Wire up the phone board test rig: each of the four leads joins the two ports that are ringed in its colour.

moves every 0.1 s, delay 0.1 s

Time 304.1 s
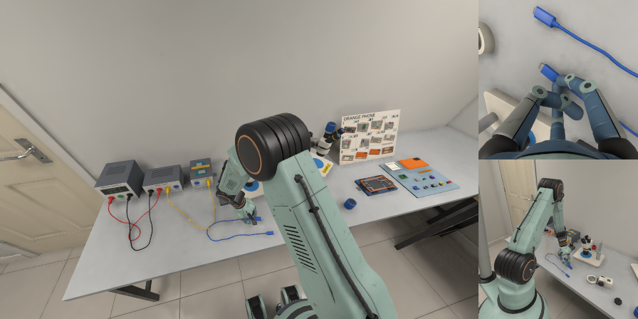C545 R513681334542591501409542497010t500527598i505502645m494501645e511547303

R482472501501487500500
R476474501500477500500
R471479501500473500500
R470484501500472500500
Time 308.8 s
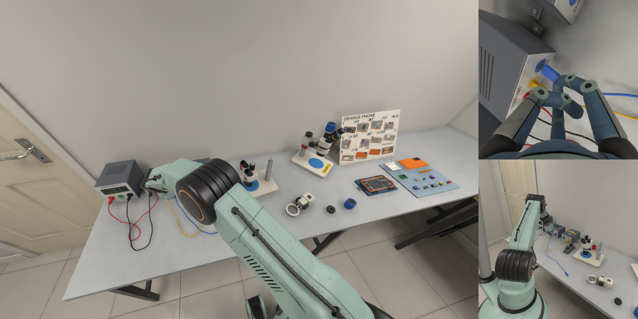C545 R415672362490591541520542412011t500527598i505503645m494503646e483568295

hold
R499500504
R499500506
R499500506
hold
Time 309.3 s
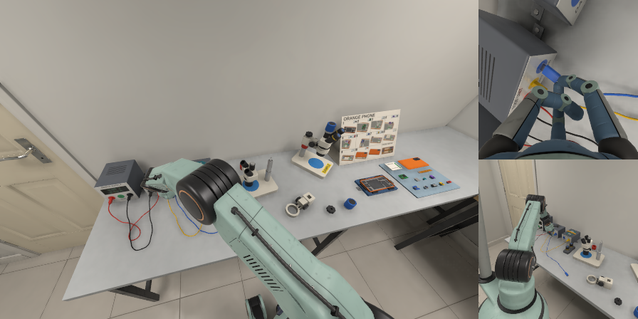C545 R415672363491591541520542412012t500527597i505505645m494504646e483569295

hold
hold
Rt500501503
R501500503t500501501
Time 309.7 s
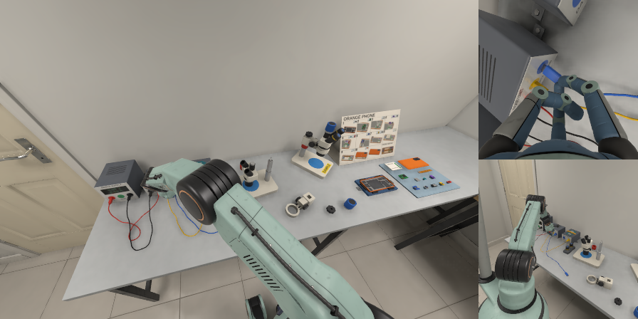C545 R415672363490591541520542412012t500527598i505506646m494505646e483569295

hold
hold
hold
Rt500500501i497494497m504494496
Ri496491495m506491494
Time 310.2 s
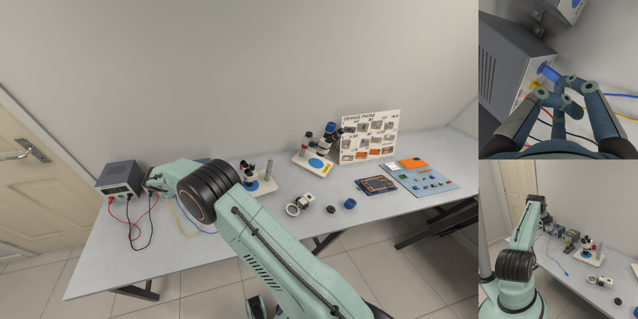C545 R415672363490591541520542412013t500528599i505506646m494506646e483569296

Rt500500502i494488493m507489493
Ri493486492m509487492
Rt500501502i491486491m509488491
Ri491488492m510489492
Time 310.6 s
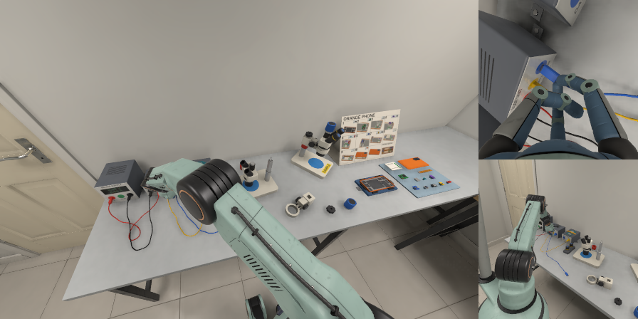C545 R416672363491591541520542411011t500528601i506501644m494502644e483569296

hold
hold
R499500504
hold
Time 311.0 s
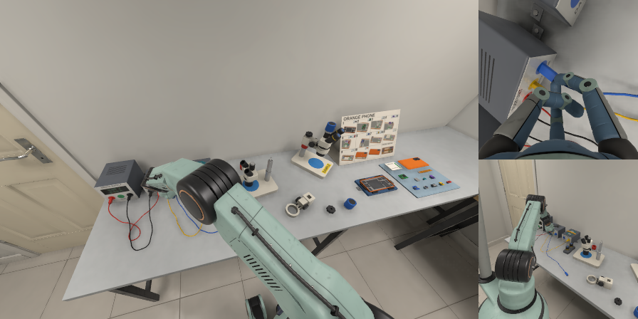C545 R416672363491591541520542411011t500529602i507498644m495498643e483569296

hold
R499500505
hold
hold
R499499505
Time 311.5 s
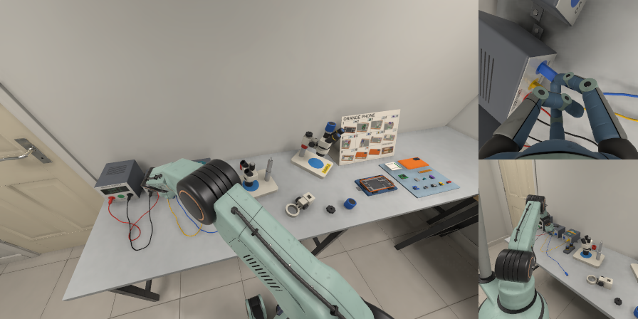C545 R415673363491591541520542411012t500529602i507498644m495498643e483570296

hold
hold
R500500502t500498500
R500500499m506496496
R501500497i494496496
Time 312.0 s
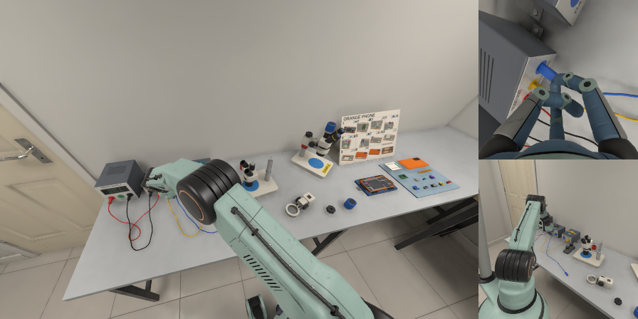C545 R416673363491591541520542411011t500528602i506497643m494497643e483569295

R501499495t500500498
Rt500500497i495499497
Rm507501497
hold
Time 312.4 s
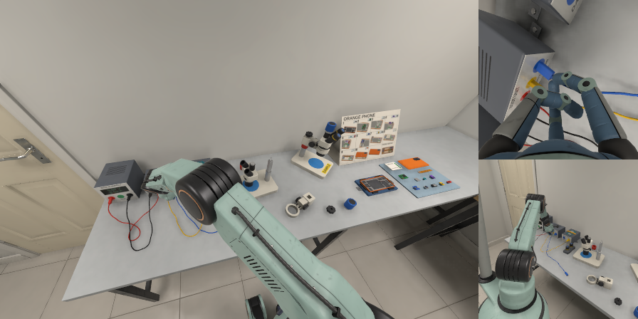C545 R416673361490590541520543412013t500527599i506495643m494495643e483568295

hold
Rt500501501
Rt500500498i503509503m497508502
Rt500499499i503509503
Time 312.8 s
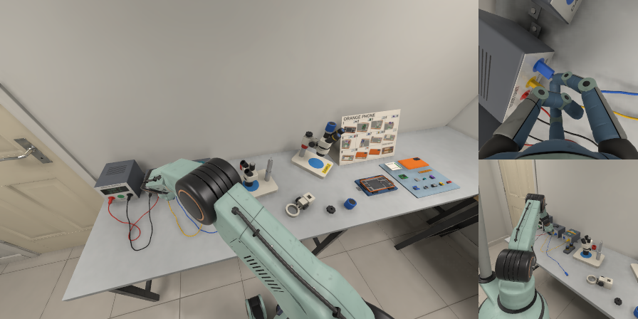C545 R416672361490590541520543412011t500527599i506495643m496496643e483568294

Rt500499499i503509503m497507503
Rt500500499i504506502m495505502
hold
Rt500501500
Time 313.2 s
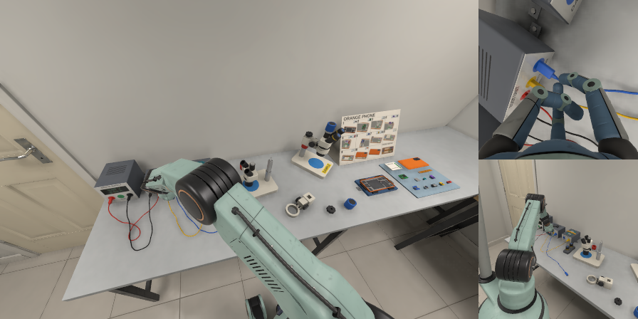C545 R416672361490590542520543412015t500526598i510504646m492504645e483568294

Rt500500502m498501501
Rt500500502
Rt500500502
hold
Rt500500498
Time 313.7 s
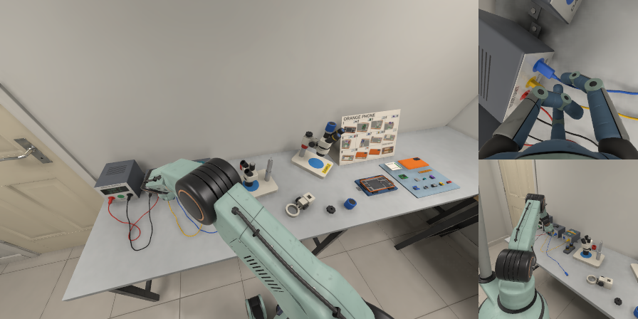C545 R416673361490590541520543412020t500527599i512506646m488507647e483568294

Rt500499499
Rt500499499
R501498499t500500499
R505490492
R511480484500503500500t500501500
R523472475500513500500
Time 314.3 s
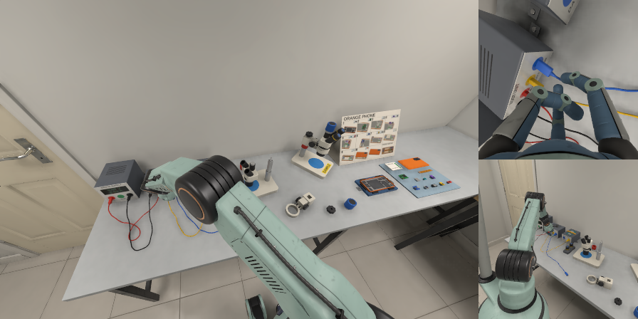C545 R417671360490590542520543412020t500527597i512506646m488507647e484565294

R535471470500523499500t500501502
R543475470500528499500
R548480472500530499500t500500502
R551485475499531499500
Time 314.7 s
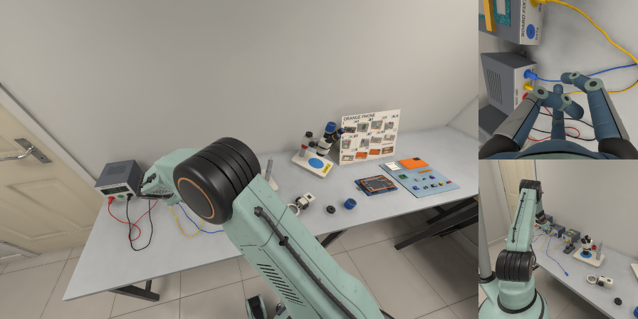C545 R433658347504590543489543411021t500528599i512506646m488507647e490549287

R554489476499531499500t500499499
R555493477499531499500t500499499
R555495478499532499500t500499499
R555498480499531499500t500500498
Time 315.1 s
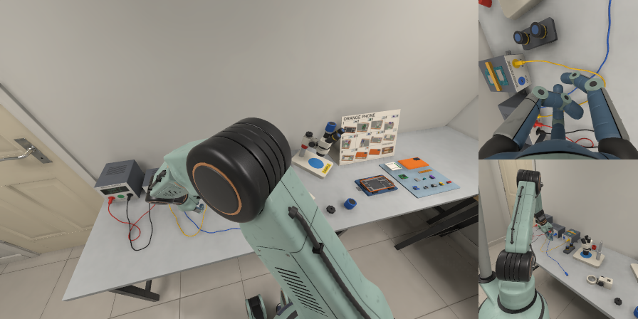C545 R457654337522591536451542424020t500527599i512506646m488507647e498538283

R557500480499531499500t500500499
R557503481500531499500
R558506482500532499500t500500501
R555510483499531499500t500501502
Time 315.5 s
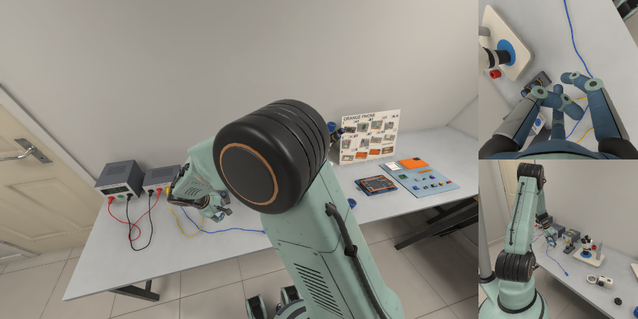C545 R481654328536591523422542454020t500527598i512506646m488507647e506532282

R555514484499531499500
R553519486499530500500
R548524488500527500500t500499499
R536527491500517499500t500499499
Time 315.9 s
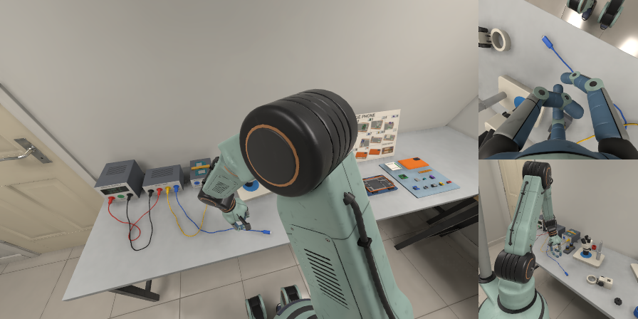C545 R505661321542591504409542492021t500528600i512506646m488507647e514530286

R523526495t500499499
R510515498500501500500t500500499
hold
R500500500500500500500
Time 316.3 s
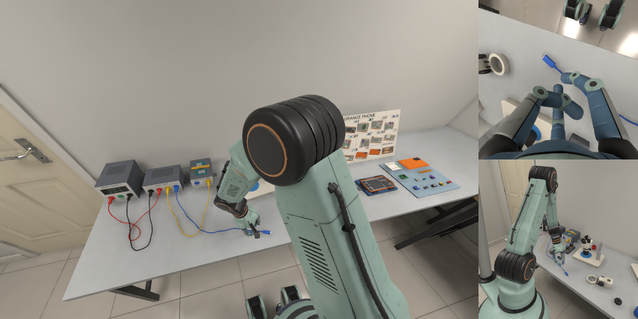C545 R514670319542591500409542502020t500527598i512506646m488507647e515534292

Rt500500501
R501502501500501500500
R508511504500506500500t500501502
R515518506499510500500
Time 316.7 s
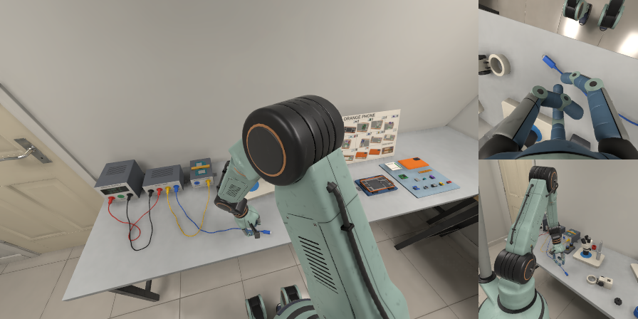C545 R514671319542591499409542504020t500527599i512506646m488507647e515535292

R512514505499507500500t500500498
Rt500499499
hold
Rt500499499
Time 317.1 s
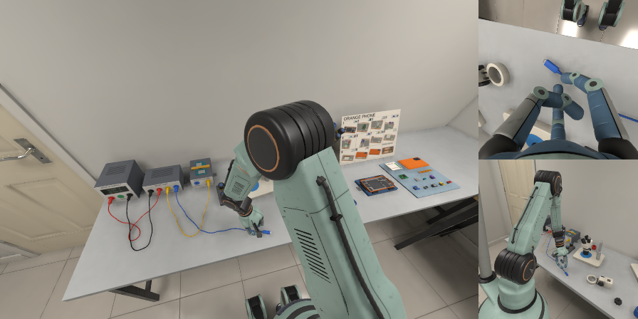C545 R518676321542591494410542511020t500527598i512506646m488507647e515539297

Rt500500499
R501502500t500501500
R503503499t500501501
R504503499500501500500t500501502
